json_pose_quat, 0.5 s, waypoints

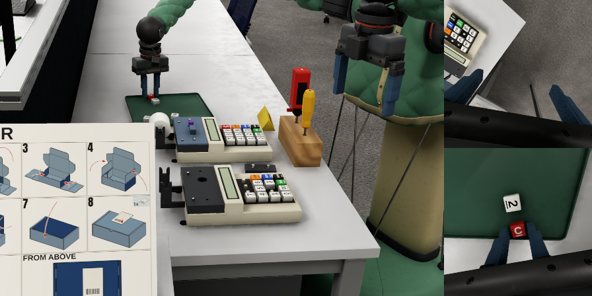R 638 -511 26, 0 0 -100, 100 -5 0, 30. L 715 465 354, 0 0 -100, 0 100 0, 110. Base. Camera 1479 1145 711, -51 -74 -43, -84 55 5
{"right": {"position": [0.638, -0.511, 0.026], "rotation": [0.000, -0.726, -0.688, 0.000], "gripper": 0.030}, "left": {"position": [0.715, 0.465, 0.354], "rotation": [0.001, 0.000, -1.000, -0.001], "gripper": 0.110}, "base": [0.000, 0.000, 0.000]}

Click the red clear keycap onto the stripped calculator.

{"right": {"position": [0.638, -0.511, 0.033], "rotation": [0.001, -0.728, -0.686, 0.000], "gripper": 0.000}, "left": {"position": [0.716, 0.465, 0.354]}}
